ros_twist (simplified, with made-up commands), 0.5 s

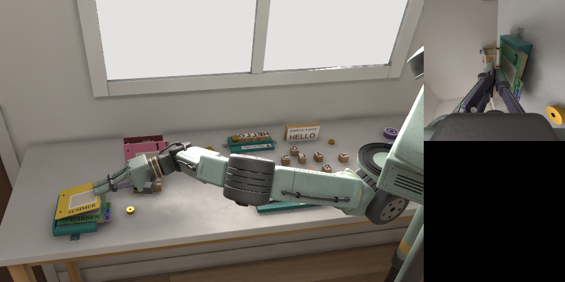R 865 305 78, 58 79 -22, -16 -16 -97, 1. Base. Camera 183 800 815, 44 -68 -58, -83 -56 2

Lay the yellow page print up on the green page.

twist: {linear: {x: 0.001, y: 0.001, z: -0.023}, angular: {x: 0.00, y: 0.00, z: 0.00}}
gripper: {position: 0.000}
cmd_vel: {linear: {x: 0.000, y: 0.000}, angular: {z: 0.000}}
